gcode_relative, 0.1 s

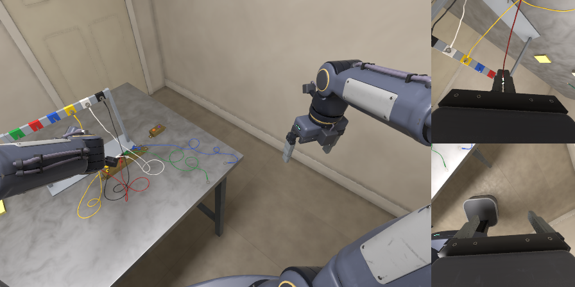R 366 -358 1069, 0 0 -100, 0 -100 0, 110. L 558 278 1063, 67 55 -50, -74 52 -42, 3. Camera 48 -21 1541, 65 -17 -74, -26 -97 0

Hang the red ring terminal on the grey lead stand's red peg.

T2 G91 G1 X11.0 Y10.7 Z1.1 A5.3 B1.2 C-3.5 S0.0
